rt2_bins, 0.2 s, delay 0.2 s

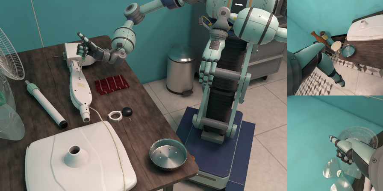R 527 -624 270, 93 -23 28, -30 -92 24, 0, tips 69 93 80, 23 42 62, 5 39 57, -12 39 57. L 518 -42 298, 0 0 -100, -100 0 0, 96, tips 15 12 123, 21 -106 124, 4 -106 125, -13 -107 122. Camera 1496 97 982, -71 -29 -64, -38 93 0

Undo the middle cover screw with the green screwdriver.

0 129 130 126 128 128 128 255 128 128 128 128 128 128 128 128 128 128 128 128 128 128 128 128 128 128 0 128 128 128 128 128 128 128 128 128 128 128 128
